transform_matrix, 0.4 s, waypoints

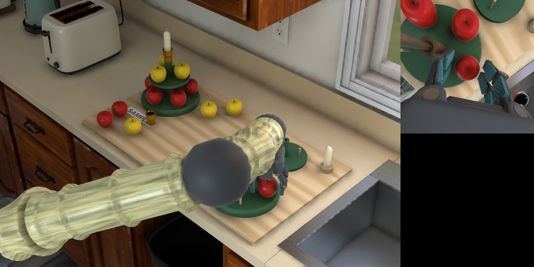R 710 -517 984, 28 12 -95, 39 -92 0, 64. Camera -479 -1105 2112, 67 45 -59, 55 -84 -2
matrix: 0.877 0.388 0.283 0.710 0.370 -0.922 0.117 -0.517 0.307 0.002 -0.952 0.984; gripper: 0.064

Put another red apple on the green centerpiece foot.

matrix: 0.878 0.386 0.284 0.734 0.368 -0.923 0.116 -0.517 0.307 0.003 -0.952 1.069
